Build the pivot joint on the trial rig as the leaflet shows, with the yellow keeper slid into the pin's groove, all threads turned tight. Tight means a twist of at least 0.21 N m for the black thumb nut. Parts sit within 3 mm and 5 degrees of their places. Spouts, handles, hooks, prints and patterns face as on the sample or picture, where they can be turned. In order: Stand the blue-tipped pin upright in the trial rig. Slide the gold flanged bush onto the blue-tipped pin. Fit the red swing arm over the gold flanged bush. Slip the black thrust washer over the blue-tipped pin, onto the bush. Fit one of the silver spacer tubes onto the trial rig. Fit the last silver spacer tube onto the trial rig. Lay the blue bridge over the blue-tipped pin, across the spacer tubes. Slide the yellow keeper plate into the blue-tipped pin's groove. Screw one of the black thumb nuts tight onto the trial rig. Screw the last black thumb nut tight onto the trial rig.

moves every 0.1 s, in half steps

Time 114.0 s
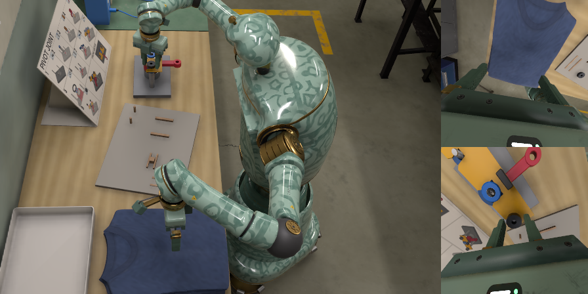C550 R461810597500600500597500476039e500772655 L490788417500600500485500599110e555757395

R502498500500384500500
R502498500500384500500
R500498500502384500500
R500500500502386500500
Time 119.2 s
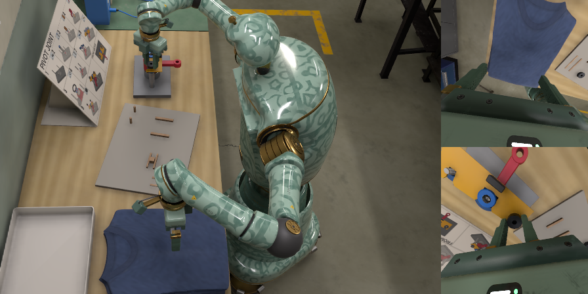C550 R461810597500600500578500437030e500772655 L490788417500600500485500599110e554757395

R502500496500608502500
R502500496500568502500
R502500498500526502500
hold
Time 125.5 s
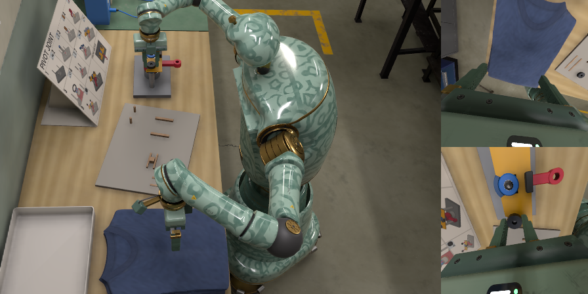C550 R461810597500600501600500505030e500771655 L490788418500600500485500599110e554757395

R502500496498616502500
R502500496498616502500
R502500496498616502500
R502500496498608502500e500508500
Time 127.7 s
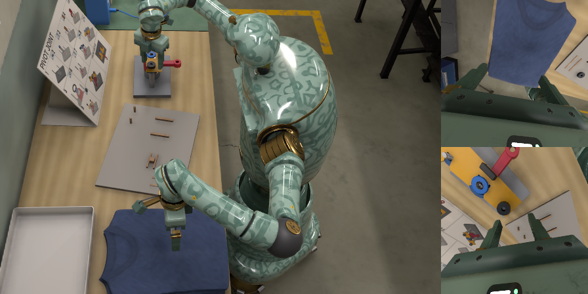C550 R464802588501600501590500457056e493769649 L490788417500600500485500599110e554757395

R529504394500450500500
R530512390500450500500
R532518389498448500500
R532522389498448500500
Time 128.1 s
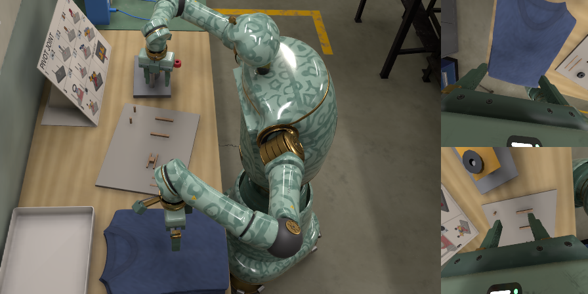C550 R470804565500600501600500492056e479769633 L490788417500600500485500599110e554757395

R530524392498448500500
R530526392500448500500e457516397
R530530392498448500500
R530534392498448500500
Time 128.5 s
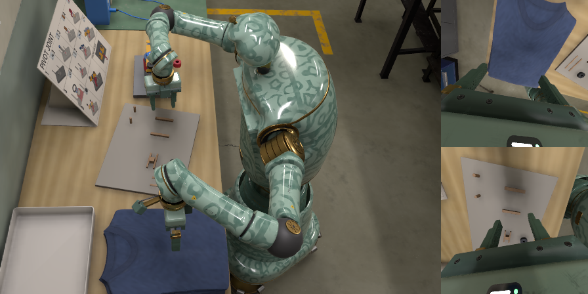C550 R476810543500600501595500530056e470771611 L490788417500600500485500599110e555757395

R531536394498448500500
R529538394498448500500
R529540396498448500500
R527542402498450500500
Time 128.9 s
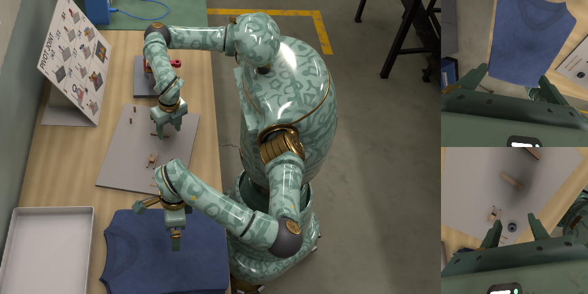C550 R482817521500600501578499563056e467773589 L490788417500600500485500599110e555757395

R522544416498456500500
R516542437498466500500
R509536463498478500500
R505528484498490500500
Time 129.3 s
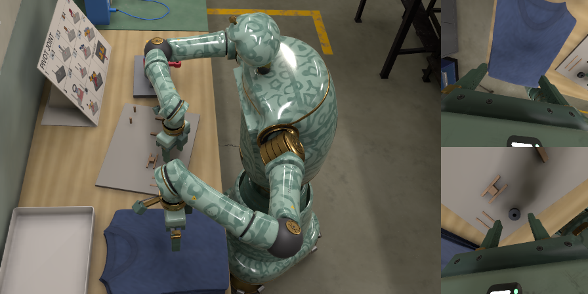C550 R485826507500600501559499580056e469777576 L490788417500600500485500599110e555757395

R502516496500496500500
R500504500
hold
hold
hold
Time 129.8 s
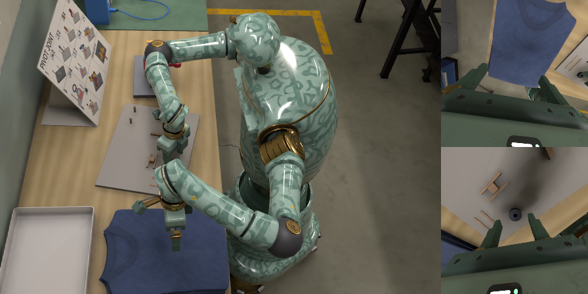C550 R485828506500600501558499582056e469778575 L490788417500600500485500599110e555757395

R500512502498502500500
R500524504
R502528504498502500500
R502526502
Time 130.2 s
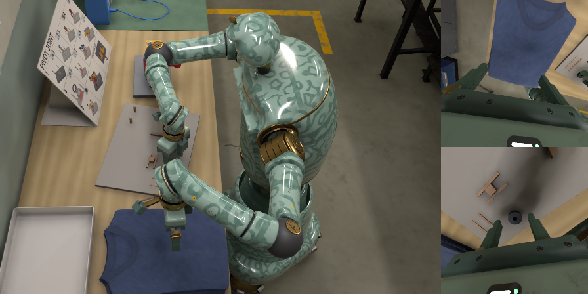C550 R486832507500600500559500581056e469781577 L490788417500600500485500599110e555757395

R502522502500502500500
R500518500500502500460
R500508500500500500460
R500502500500500500466
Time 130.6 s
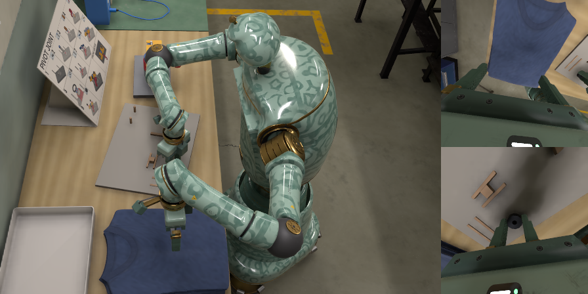C550 R486835507500600500559500580030e469783577 L490788417500600500485500599110e555757395

hold
R500498502
R500486502500498500500
R500470504500494500500
R497460518500482500500
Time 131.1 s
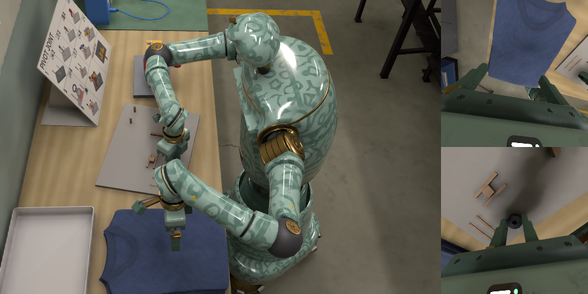C550 R485833507500600500558500581030e469781577 L490788417500600500485500599110e555757395

R495460538500466500500
R486460563500450500500
R482458583502438500500
R481456594502430500500
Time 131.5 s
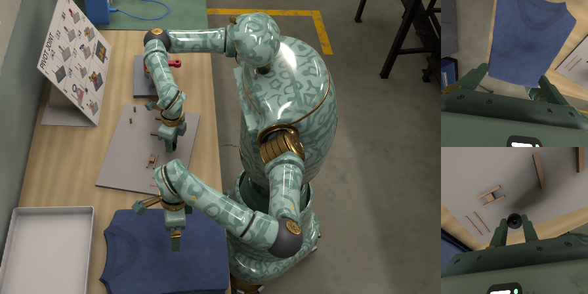C550 R483825519500600499529501596030e467773589 L490788417500600500485500599110e555757395

R481458600502426500500e507458600
R479460602502426500500
R479462602502428500500
R479462602502426500500
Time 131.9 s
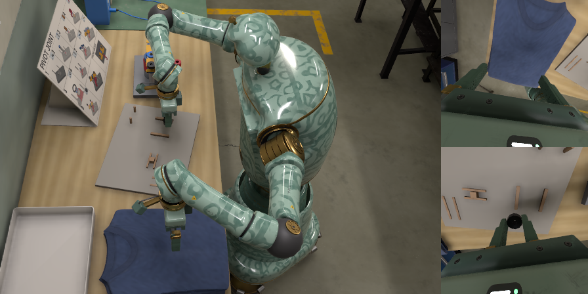C550 R479816540500600499476501597030e471764611 L490788417500600500485500599110e555757395

R479464604502426500500
R477466604502426500500
R477468604504426500500
R479468604504426500500
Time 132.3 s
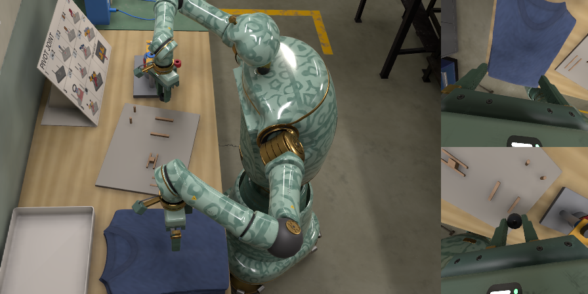C550 R474809561500600499430501572030e481758632 L490788417500600500485500599110e555757395

R479468606502426500500
R477470606502428500500
R477470606502428500500
R477472606502426500500
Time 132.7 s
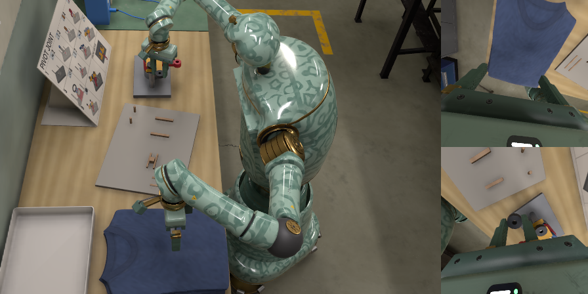C550 R470803582500600499404500527030e496755649 L490788417500600500485500599110e555757395

R480474608502426500500
R478476610504426500500
R478478608504428500500
R478482608504428498500
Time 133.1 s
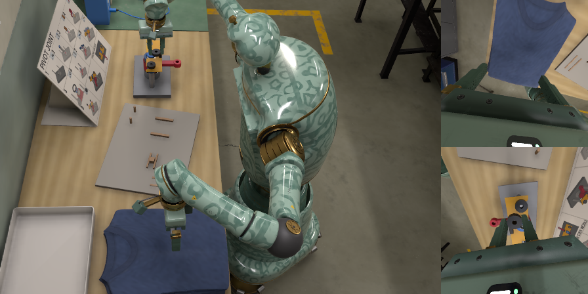C550 R465799604500600499403500474030e509758659 L490788417500600500485500599110e555757395

R480486608504428498500
R481492602502432500500
R482500591502438500500
R487512569502450500500
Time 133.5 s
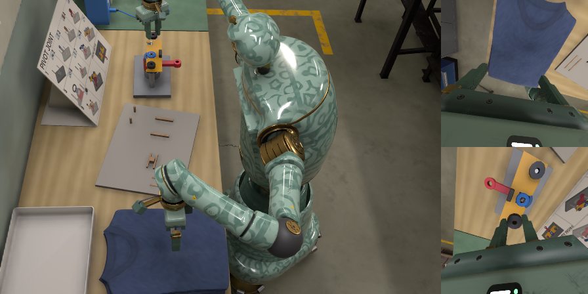C550 R461797624500600499427499432030e518762663 L490788417500600500485500599110e555757395

R491520545504464500500
R496526522502480500500
R497526510502490500500
R500516502
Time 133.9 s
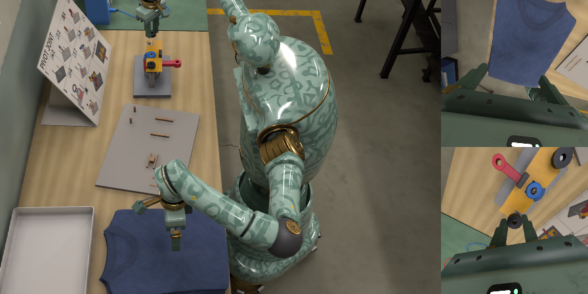C550 R460802630500600500441500420030e520764664 L490788417500600500485500599110e555757395

R500504500500500500500
hold
hold
R502500500
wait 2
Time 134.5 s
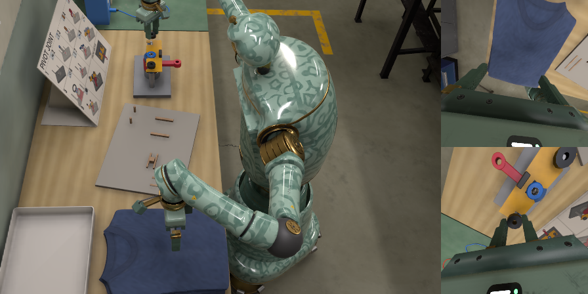C550 R460803630500600500441500420030e520765665 L490788417500600500485500599110e555757395

hold
R500500500
R500504500
R500508500
R500510500
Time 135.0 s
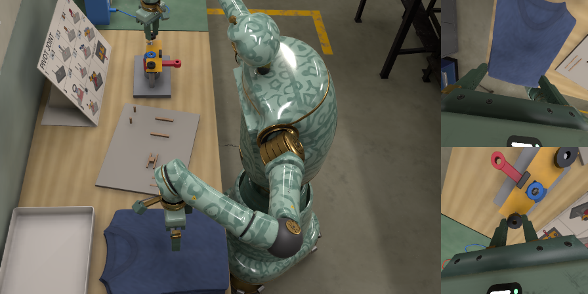C550 R459805630500600500441500420030e520765665 L490788417500600500485500599110e555757395

R498510498
R498508498
R500508498
R500508500
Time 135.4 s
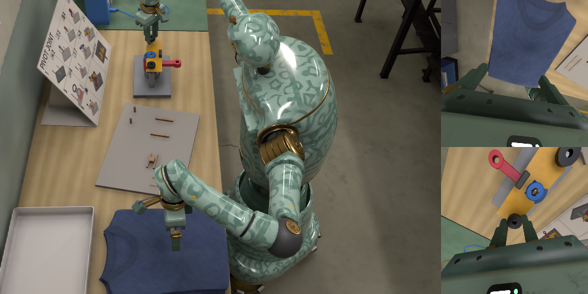C550 R459806630500600500440500420030e520765665 L490788417500600500485500599110e555757395

R500510500
R500510500
R502508500
R502508500
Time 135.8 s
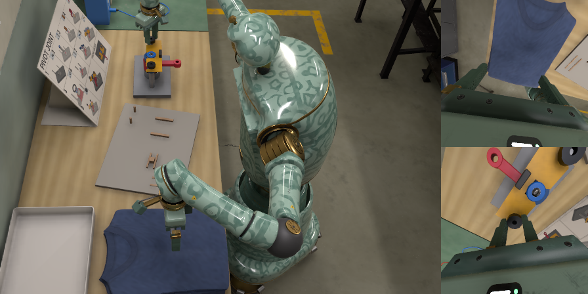C550 R459809630500600500441500420030e520766665 L490788417500600500485500599110e555757395

R502498500
hold
hold
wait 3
R502498500500502500500
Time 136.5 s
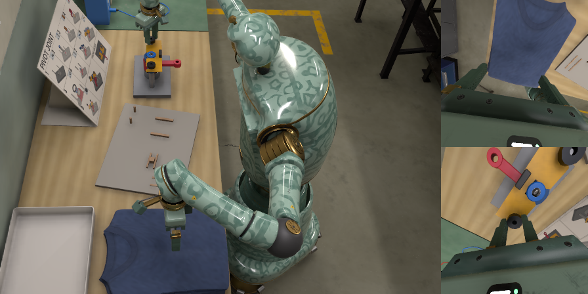C550 R459809630500600500440500420030e520766665 L490788417500600500485500599110e555757395

R500500498498538500500
R500502498498582500500
R500504498500608502500
R502504498498614502500
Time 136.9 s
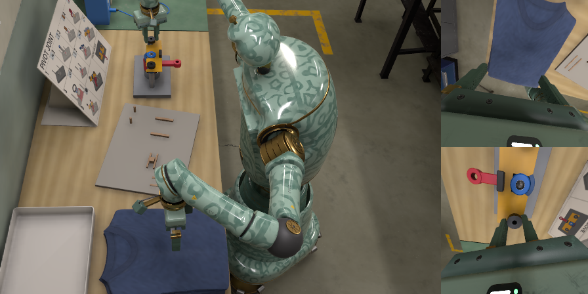C550 R459809630501600500406501466030e519766665 L490788417500600500485500599110e555757395

R502502498498616502500
R504502498498616502500
R504502500500618504500
R504502500500618504500
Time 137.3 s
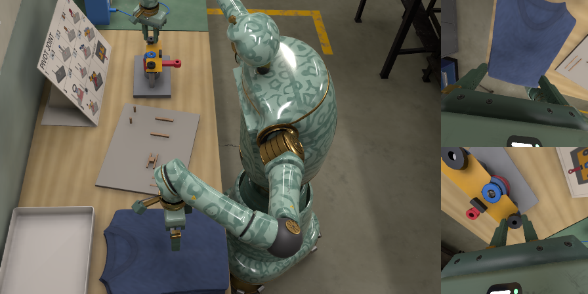C550 R459809630502600500412501547030e519767665 L490788417500600500485500599110e555757395

R504500500500616504500
R504500500500616504500
R502500500502616504500
R502502500502616502500
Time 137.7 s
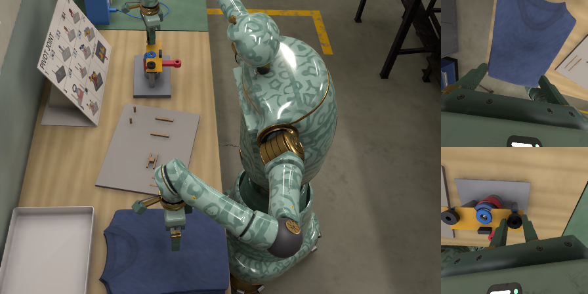C550 R459809630501600499476501597030e519768665 L490788417500600500485500599110e555757395

R502502498502616502500
R504502498502618502500
R504502498502616500500
R504502496502616500500
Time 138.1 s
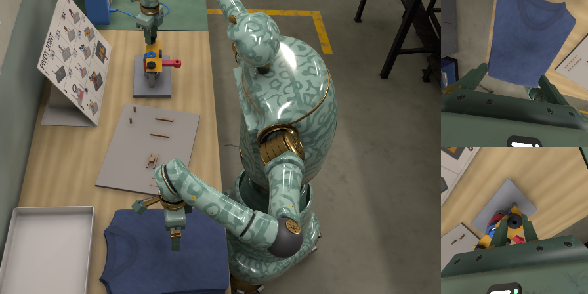C550 R459809630500600499547501588030e520769665 L490788418500600500485500599110e555757395

R504502496502616500500
R504502496500616500500
R504502496500616500500
R504502496500616500500
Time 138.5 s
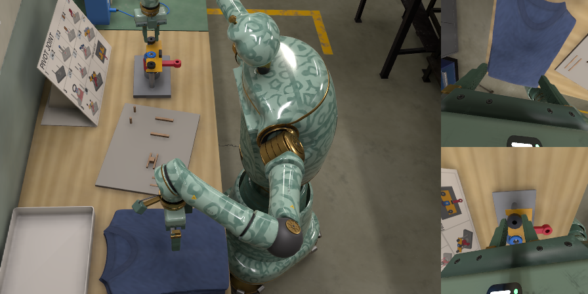C550 R459809630500600500599500514030e519769665 L490788418500600500485500599110e555757395

R504502496498616500500
R504500494498618500500
R502500494498616500500
R502502494498616500500
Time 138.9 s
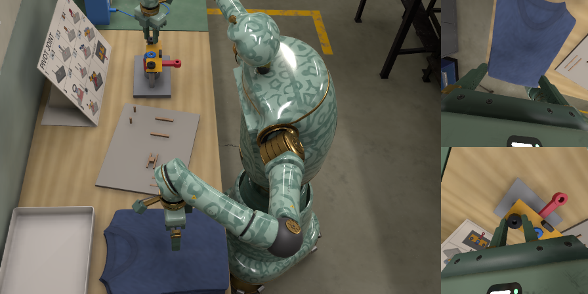C550 R459809630500600500577500436030e519770665 L490787418500600500485500599110e555757395

R502502494498616500500
R502500494498612502500
R502500494498578502500
R502500496500534502500
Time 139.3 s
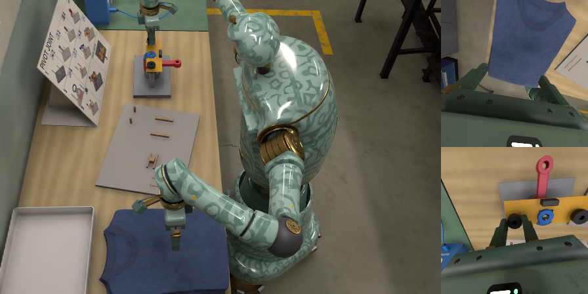C550 R459809630501600500524500403030e519771665 L490787418500600500485500599110e555757395

hold
hold
R502500496500456500510
R502500496500410500509
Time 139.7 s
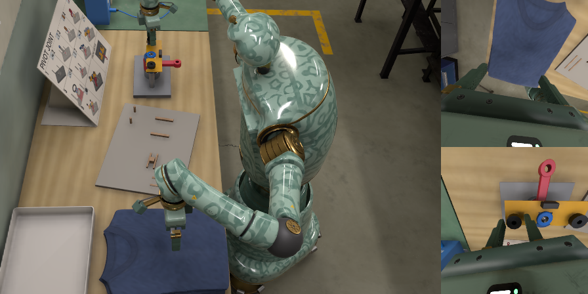C550 R459809630501600500540500408040e519771665 L490788417500600500485500599110e555757395

R500500496500388500500
R500500500500388500500
R500498502500388500500
R500498500500388500500
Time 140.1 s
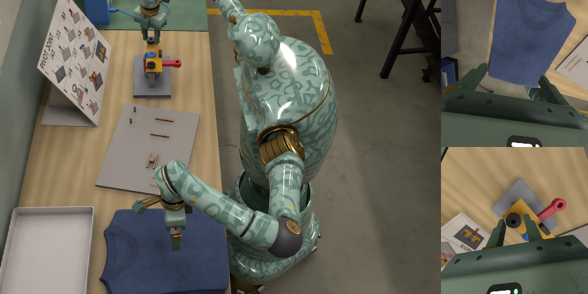C550 R459809630501600500594499466039e519771664 L490788417500600500485500599110e555757395

R502498500500388500500
R502500500500388500500
R502500502500388500500
R500498500500388500500
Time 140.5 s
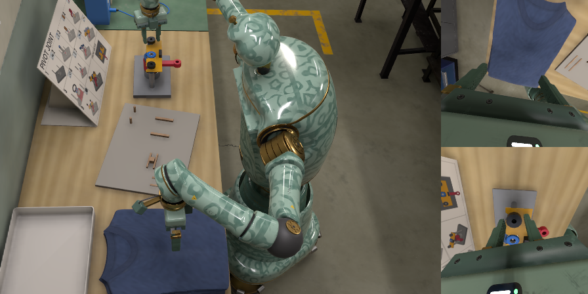C550 R459809630500600500590500544039e519771665 L490788417500600500485500599110e555757395

R500498500500388500500
R500498500500388500500
R502500502500388500500
R502498500500390500500
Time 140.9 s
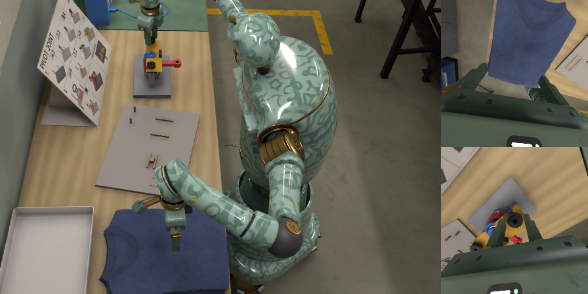C550 R459809630500600500530500595039e519771665 L490788417500600500485500599110e555757395

R500498500500390500500
R500498500500388500500
R500500500500388500500e500492502
R502500500500388500500
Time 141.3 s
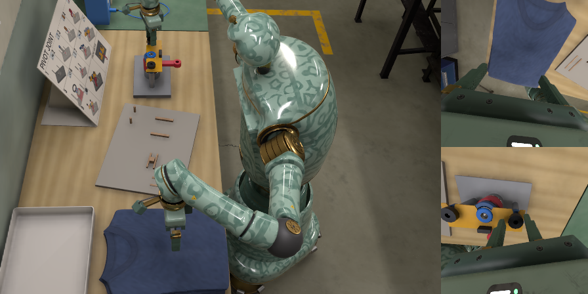C550 R459809630500600500452500588039e519770665 L490788417500600500485500599110e555757395

R502498502500388500500
R502500502502388498500
R500498500502388500500
R500498500500388500500
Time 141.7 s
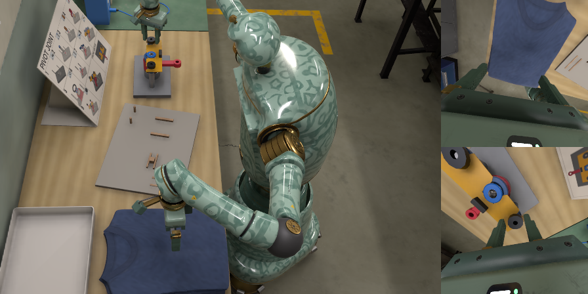C550 R459809630500600500403500526039e519769665 L490788417500600500485500599110e555757395

R502498500500388500500
R500498500500388498500
R500498500500388498500
R500498500500388500500
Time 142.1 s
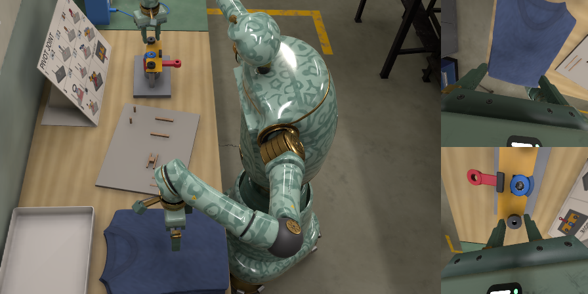C550 R459808630500600500415500448039e519769665 L490788417500600500485500599110e555757395

R502500500500388500500
R502500500500396500461
R500500500500438500500
R500498502500488500500
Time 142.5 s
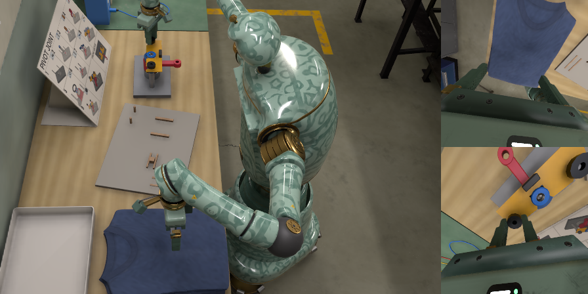C550 R459808630500600500457500410030e519769665 L490787418500600500485500599110e555757395

R500498498500546500500
R500498498500590500500
R500500498500612500500
R502500498500616500500
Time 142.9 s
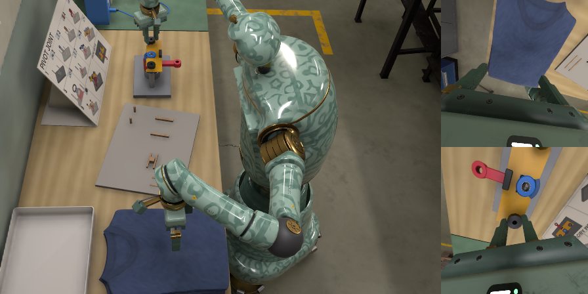C550 R459808630500600500418500443030e519770665 L490788417500600500485500599110e555757395

R502500498500616500500e502494500 Le500500502
R502500498500616500500
R502500498500616502500
R502500498500614502500
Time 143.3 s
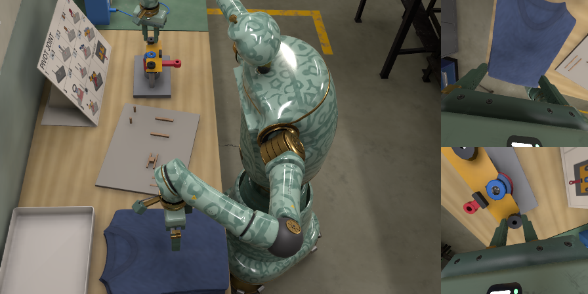C550 R459809630501600500405501532030e519769665 L490788417500600500485500599110e555757395

R502500498500614502500
R504500498500614502500
R504500498500616502500
R504500498500616502500
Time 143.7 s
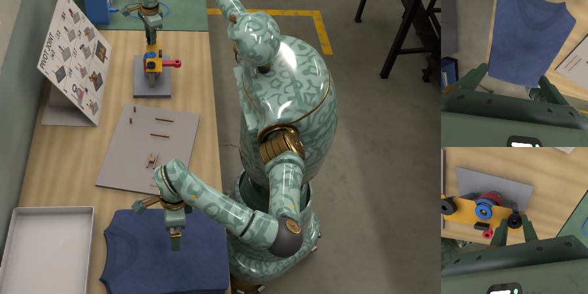C550 R458809630501600500459501591030e519770665 L490788418500600500485500599110e555757395

R504500498500616502500
R504500496500614502500
R506500496502614502500
R506500496502614500500
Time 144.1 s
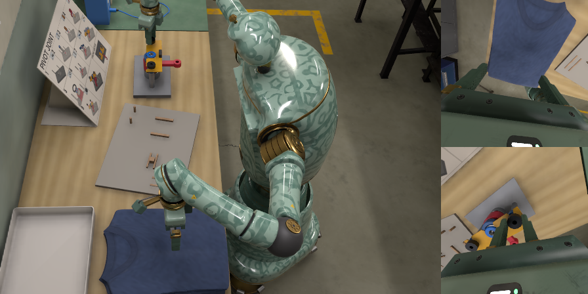C550 R458809630500600500539500592030e519770665 L490788418500600500485500599110e555757395

R506500496500616500500
R506500496500614500500e500496500 Le500500502
R506500494500614498500
R504500494500614498500
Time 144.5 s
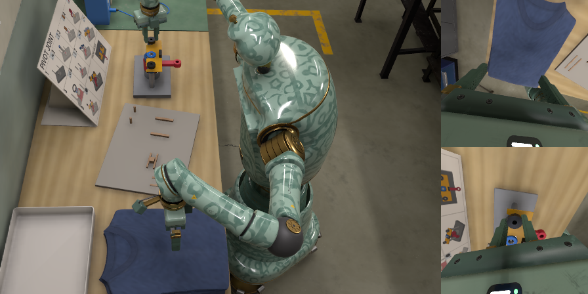C550 R459809631500600500594500534030e519770665 L490788418500600500485500599110e555757395

R504500494500614500500
R504500494498614500500
R504500494498614500500
R504500494498616500500
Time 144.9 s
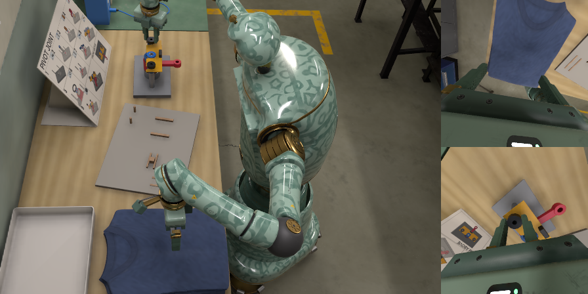C550 R459809631500600501589500454030e519771665 L490788418500600500485500599110e555757395

R502500494498616500500
R502500494498614500500
R502500494498614502500
R500500494498606502500e500496502
